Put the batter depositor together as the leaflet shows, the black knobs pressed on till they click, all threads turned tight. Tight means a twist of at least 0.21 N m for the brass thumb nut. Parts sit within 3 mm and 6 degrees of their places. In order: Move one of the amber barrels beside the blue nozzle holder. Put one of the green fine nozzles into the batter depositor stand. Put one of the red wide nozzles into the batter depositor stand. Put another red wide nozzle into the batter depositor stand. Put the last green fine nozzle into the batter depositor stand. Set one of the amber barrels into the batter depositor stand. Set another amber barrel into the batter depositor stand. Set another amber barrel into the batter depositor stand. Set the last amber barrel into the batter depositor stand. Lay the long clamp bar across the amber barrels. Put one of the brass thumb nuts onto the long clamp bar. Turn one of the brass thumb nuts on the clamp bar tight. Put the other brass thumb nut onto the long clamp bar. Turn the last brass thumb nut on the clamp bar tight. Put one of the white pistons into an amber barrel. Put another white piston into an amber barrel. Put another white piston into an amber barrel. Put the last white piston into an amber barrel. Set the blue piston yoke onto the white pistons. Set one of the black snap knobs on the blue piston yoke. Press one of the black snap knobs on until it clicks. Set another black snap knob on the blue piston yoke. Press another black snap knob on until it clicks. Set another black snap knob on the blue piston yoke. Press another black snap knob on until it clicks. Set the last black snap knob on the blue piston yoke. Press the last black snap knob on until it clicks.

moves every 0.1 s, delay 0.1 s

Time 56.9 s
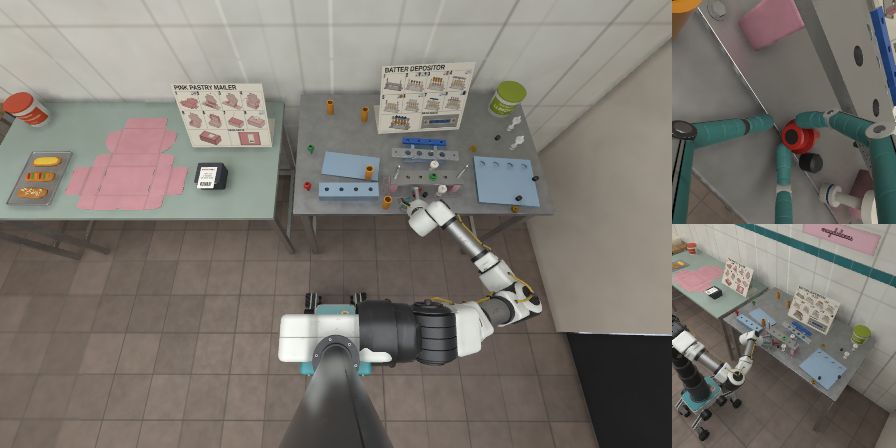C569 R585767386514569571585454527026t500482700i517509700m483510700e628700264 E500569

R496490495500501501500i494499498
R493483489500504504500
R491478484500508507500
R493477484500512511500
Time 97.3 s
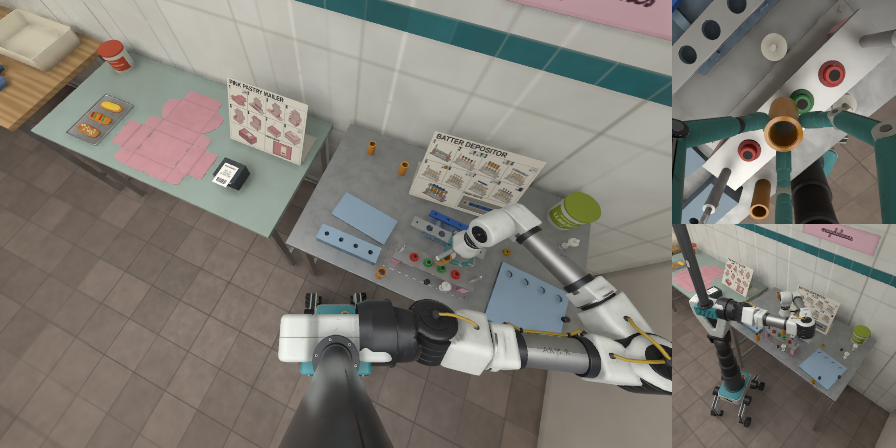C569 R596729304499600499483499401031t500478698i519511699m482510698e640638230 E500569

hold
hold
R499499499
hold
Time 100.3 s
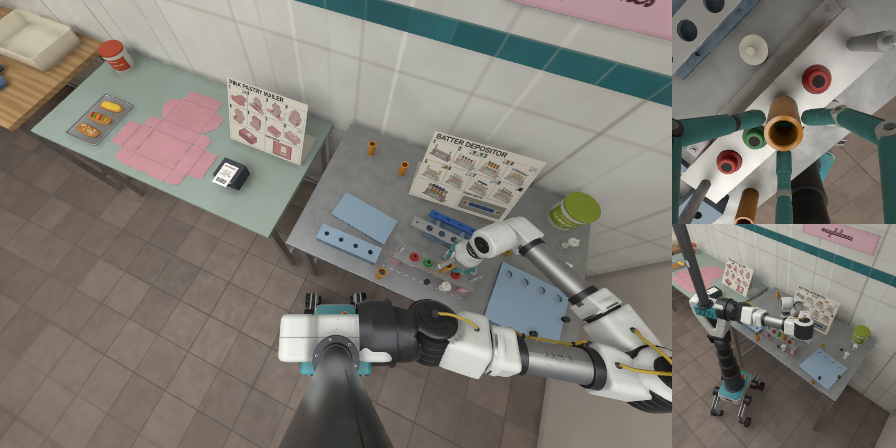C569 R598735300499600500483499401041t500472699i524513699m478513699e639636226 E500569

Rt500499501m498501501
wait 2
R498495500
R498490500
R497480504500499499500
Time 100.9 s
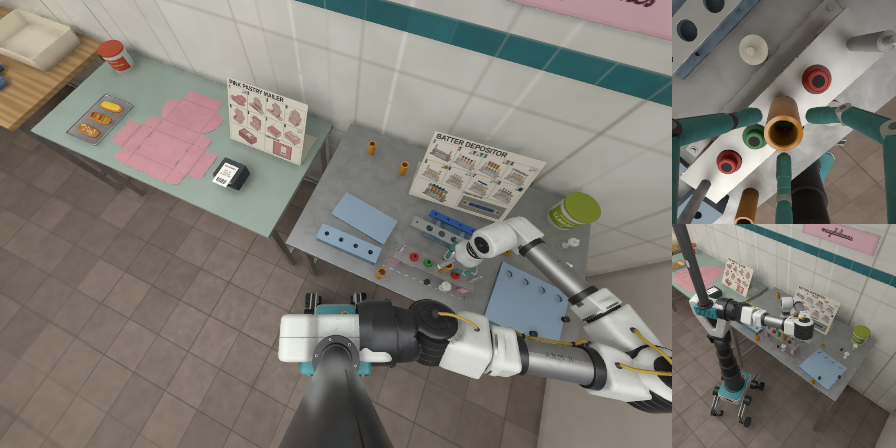C569 R598735300499600500483499401049t500470700i526515699m473515700e639636226 E500569

R496470513500496499500
R493467528500492499500
R490472545500486499500
R488479558500483499500
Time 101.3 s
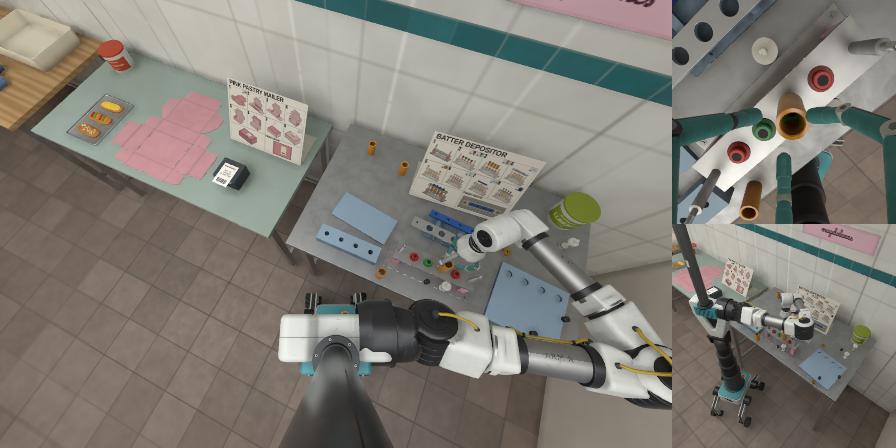C569 R598727304500600500487500401049t500470700i526515699m473515700e639637228 E500569

R486484565500480500500
R486485567500480500500
R485486567500480500500
R485486567501480500500e490533569
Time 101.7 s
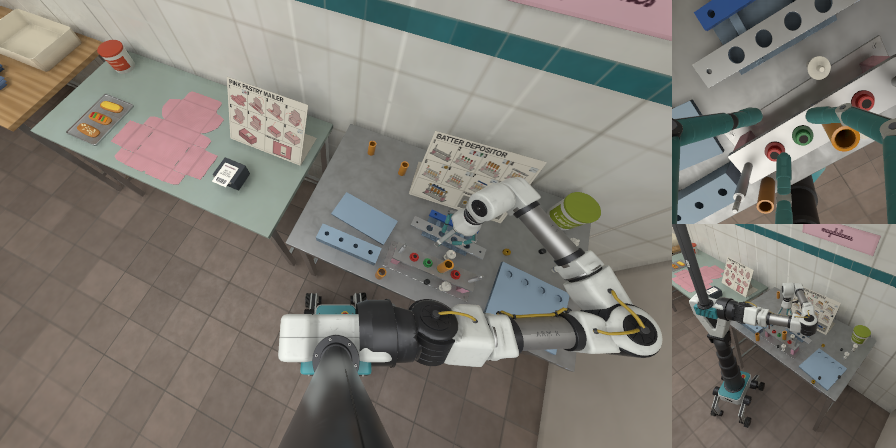C569 R594721323500600499508499400049t500470700i526515699m473515700e642649249 E500569

R485486567501480499500e485526568
R485485567501480499500e482519564
R485485566501480499500
R485485566501479499500
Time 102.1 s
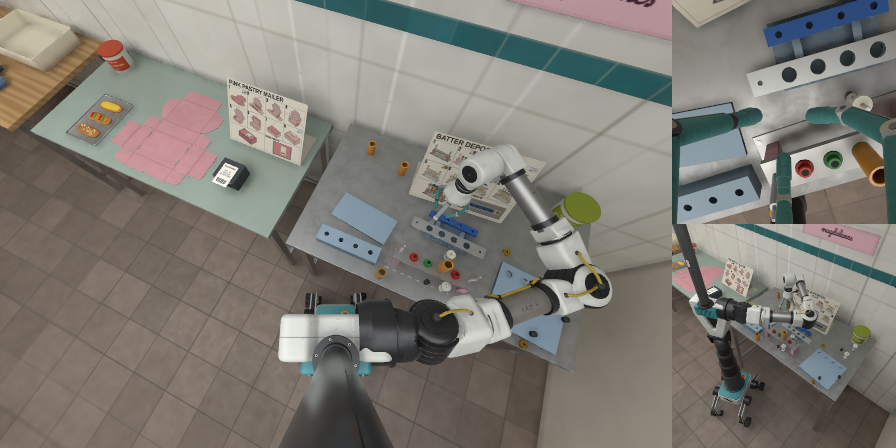C569 R590717346500600499530499405049t500470700i526515699m473515700e637660273 E500569

R486486566501479499500
R486486567501479499500
R486486567501480500500
R486486566501480500500
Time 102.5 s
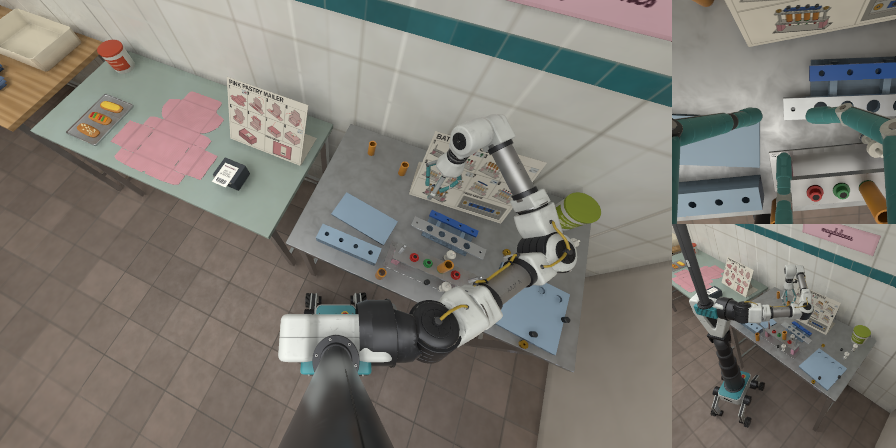C569 R586713368500600499551499414049t500470700i526515699m473515700e628663293 E500569

R485486566501480500500e462483550
R486485566501480499500e459477548
R486485567502480499500e454476548
R487490566502480499500
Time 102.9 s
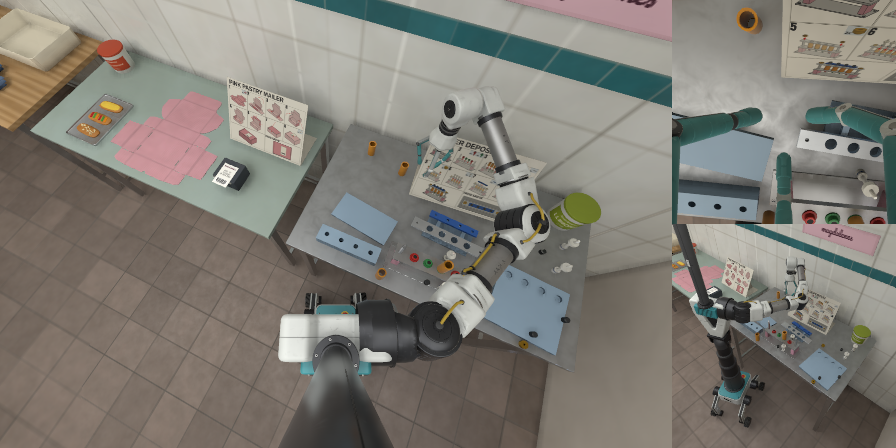C569 R582709389499600498569499428049t500470700i526515699m473515700e615659311 E500569

R487499565502479499500
R488512557501482499500
R490526546502486499500
R493532531502490499500
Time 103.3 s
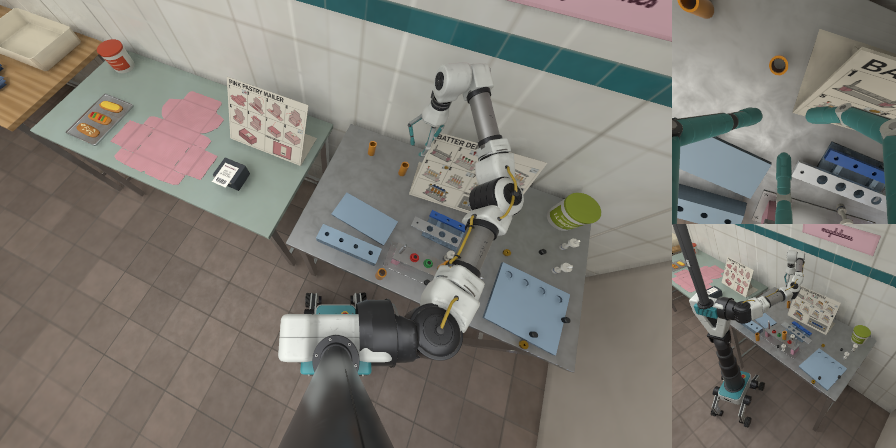C569 R578708411500600498584500445048t500470700i526515699m473515700e598653326 E500569

R497530519
R499521509
R499511504501499500500
hold
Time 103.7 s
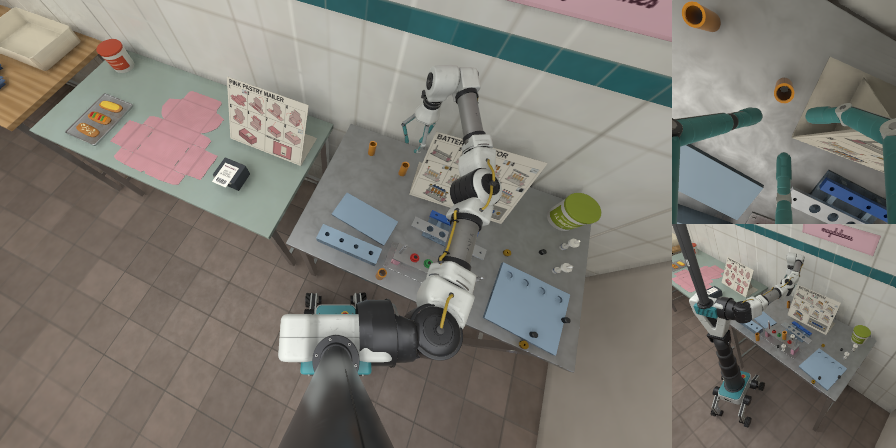C569 R577718419500600499588500453048t500470700i526515699m473515700e589654331 E500569

hold
hold
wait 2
R499498498
R499498497
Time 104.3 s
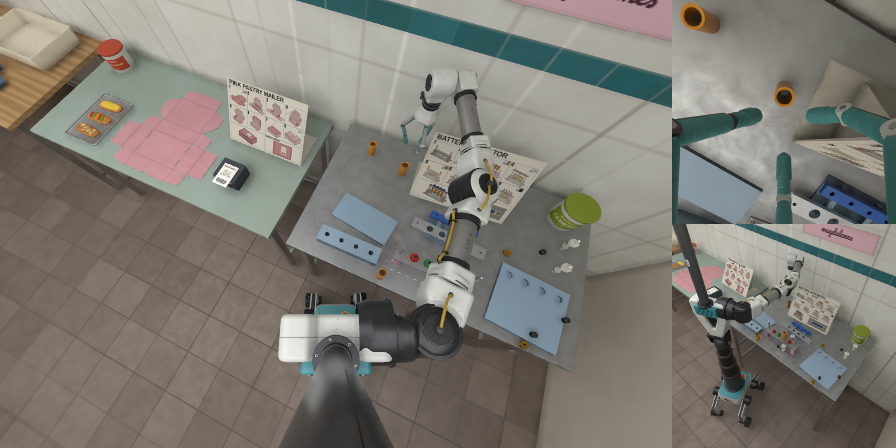C569 R577719420500600500588500453048t500470700i526515699m473515700e588655331 E500569

R499497497
hold
hold
hold
hold
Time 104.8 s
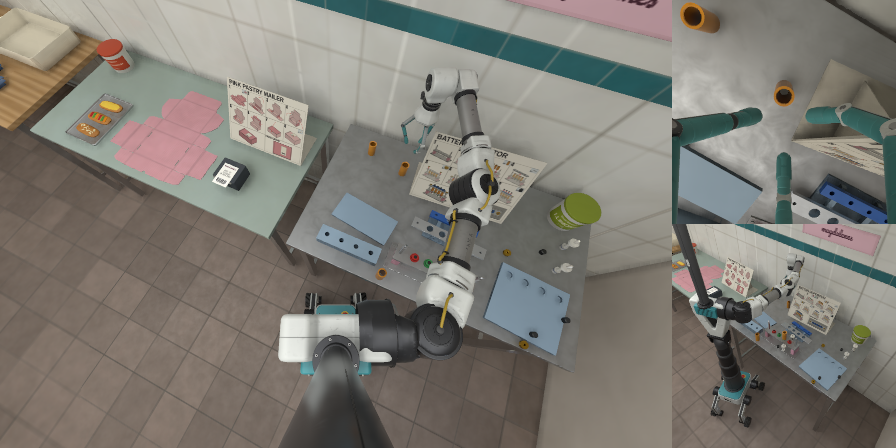C569 R577719420500600500588500453048t500470700i526515699m473515700e589655331 E500569

R498505497
R498513497
R498526497
R498537497501500500500
R498545497
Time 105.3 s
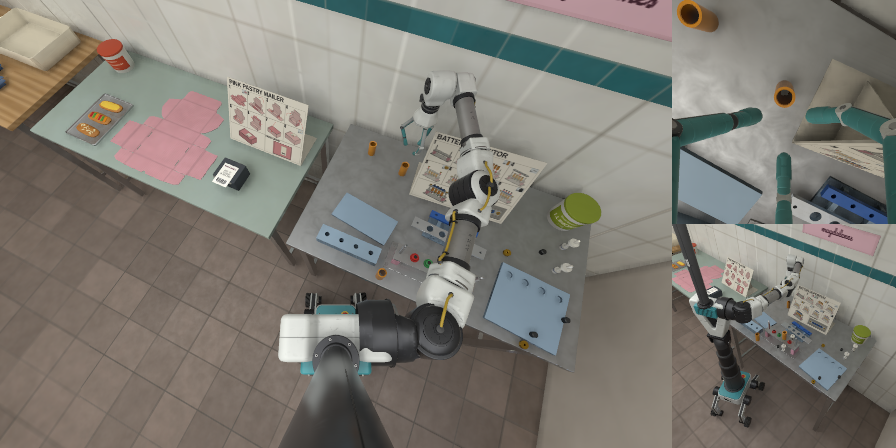C569 R577723420500600500588500453048t500470700i526515699m473515700e589657331 E500569

R498549498
R499550499
R499550499
R499547498
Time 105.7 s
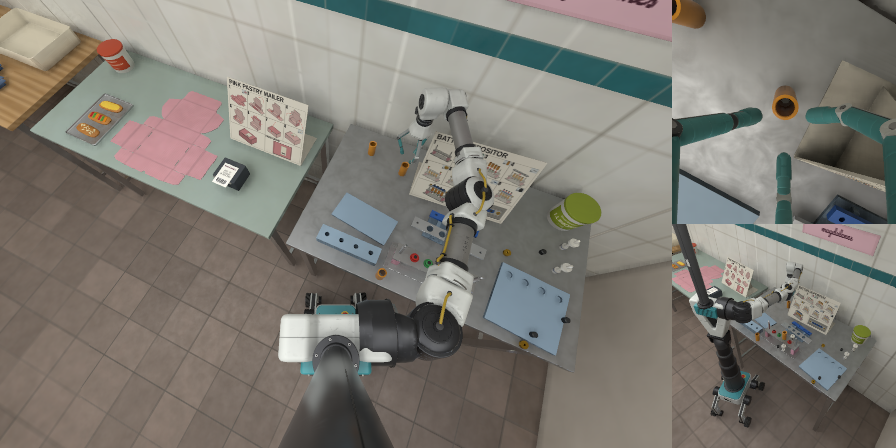C569 R577738420500600500588500453048t500470700i526515699m473515700e589664330 E500569

R499542498
R499532498
R499522498
R498512498
